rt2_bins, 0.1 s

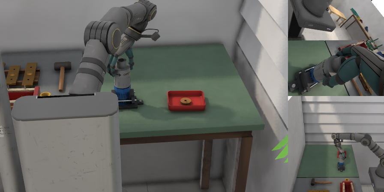R 461 -134 138, -1 0 -100, -48 88 0, 60, tips 12 3 105, 20 76 105, 5 76 106. Base. Camera -970 -88 935, 84 -7 -53, -9 -100 -1

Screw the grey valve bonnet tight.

0 128 128 128 128 128 128 64 128 128 128 128 128 128 128 128 128 128 128 128
